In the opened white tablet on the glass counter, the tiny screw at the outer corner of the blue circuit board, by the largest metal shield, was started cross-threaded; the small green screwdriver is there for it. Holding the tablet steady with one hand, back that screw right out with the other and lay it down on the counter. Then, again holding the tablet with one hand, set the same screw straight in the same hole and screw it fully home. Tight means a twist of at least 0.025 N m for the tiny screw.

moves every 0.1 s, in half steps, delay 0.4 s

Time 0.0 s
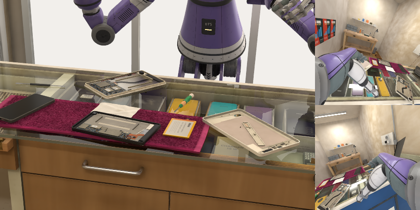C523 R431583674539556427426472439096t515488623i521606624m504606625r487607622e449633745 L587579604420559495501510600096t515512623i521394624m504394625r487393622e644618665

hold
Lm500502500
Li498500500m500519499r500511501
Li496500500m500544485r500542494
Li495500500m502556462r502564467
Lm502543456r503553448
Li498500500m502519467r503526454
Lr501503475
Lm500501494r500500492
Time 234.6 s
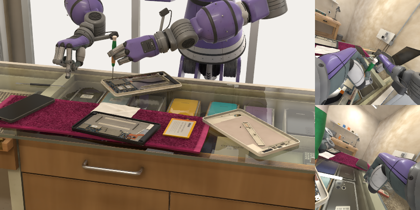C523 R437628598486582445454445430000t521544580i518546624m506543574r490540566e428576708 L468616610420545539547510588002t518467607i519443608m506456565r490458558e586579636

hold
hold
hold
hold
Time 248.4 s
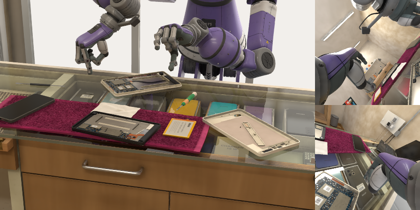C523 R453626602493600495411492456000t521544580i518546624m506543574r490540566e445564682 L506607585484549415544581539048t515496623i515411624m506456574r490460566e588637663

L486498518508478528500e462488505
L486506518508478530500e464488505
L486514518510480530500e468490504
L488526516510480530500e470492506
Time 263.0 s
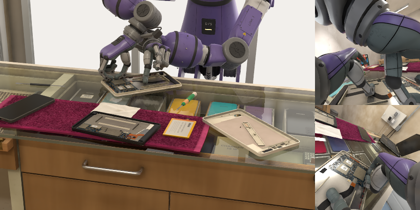C523 R469636609494600497409493458000t517538607i519556608m507544574r490540566e449567677 L497625597489557419458571556048t513497619i515411624m506456574r490460566e566630664

hold
Rt500499500
Ri500500501 Lt496509499
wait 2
R498502500 Lt496508499
Lt496511498
Lt496509499
Lt496511498
hold
Lt496510498
Rt500502500i500498500 Lt496511499
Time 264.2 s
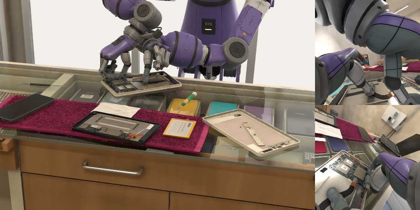C523 R469636609494600497409493458000t517538606i519556608m507544574r490540566e449567677 L498625597489557419458571556049t513497619i515411624m506456574r490460566e566630664

Rt500504500i500496500
Rt500504500
Rt500504500
Rt500501499i500498499m500500499 Lt496508498
Rt501502498i501497498m500500497r500500497
hold
Rt501503498m500500497r500500497 Lt496509499
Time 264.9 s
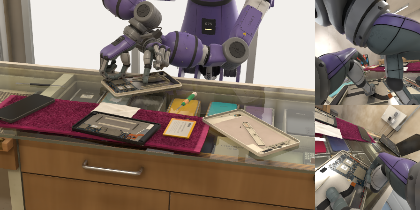C523 R469636609494600497409493458000t517540607i519553608m507544574r490540566e449567677 L498625597489557419458571556049t513498620i515411624m506456574r490460566e566630664

Ri500497499m500500497r500500497
Lt495510498
Rm500500497r500501497
Lt496508498
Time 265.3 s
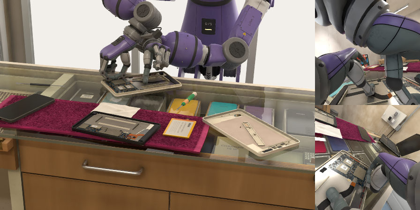C523 R469636609494600497409493458000t517540606i519553607m507544572r490540563e449567677 L497625597489557419458571556048t513497620i515411624m506456574r490460566e566630664

hold
hold
hold
R500500500
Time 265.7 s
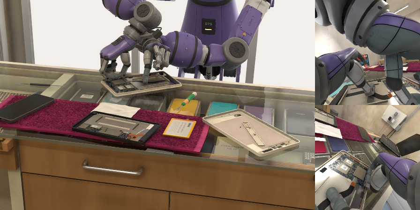C523 R469636609494600497409493458000t517540606i519553608m507544568r490541560e449567677 L497625597489557419458571556049t513497619i515411624m506456574r490460566e565630664

hold
R500498500m500500499
hold
R500496498t500502499
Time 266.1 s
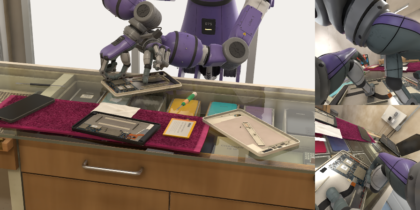C523 R469636609494600497409493458000t517540606i519553608m507544568r490541559e449567677 L497625597489557419458571556048t513497619i515411624m506456574r490460566e566630664

R500494498t500502499
R500494498
Re502490500
R498500500
